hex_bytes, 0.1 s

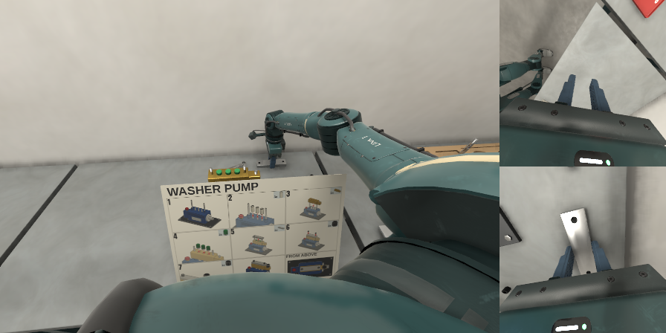R 95 573 601, 0 100 0, -8 0 100, 34. L -541 319 115, 0 100 -1, -50 0 87, 28. Base. Head -30 45. Camera 589, 0 71 71, 100 0 0

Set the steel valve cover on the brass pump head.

7FF7FF7A7800800800FFF800800800800800800BF0800800800800800
